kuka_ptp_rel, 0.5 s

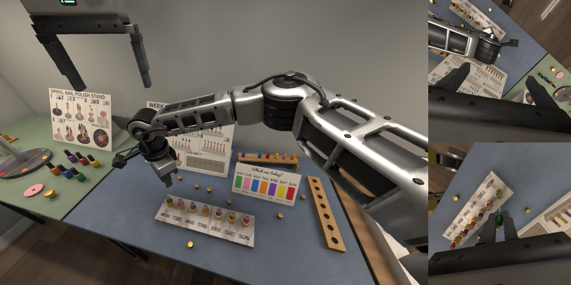R joints 95 -4 -105 77 -82 77 -42, 412 92 164, 0 0 -100, 85 53 0, 15. L joints 128 29 -96 83 -59 106 -124, 431 131 462, 0 0 -100, 0 100 0, 110. Torso joints 445. Base. Camera 124 -13 548, 76 -12 -64, -16 -99 0

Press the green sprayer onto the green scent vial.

R: PTP_REL {A1 -1.21, A2 -2.55, A3 -0.53, A4 -1.78, A5 -0.63, A6 -0.62, A7 0.72}
R: GRIP(0.0)
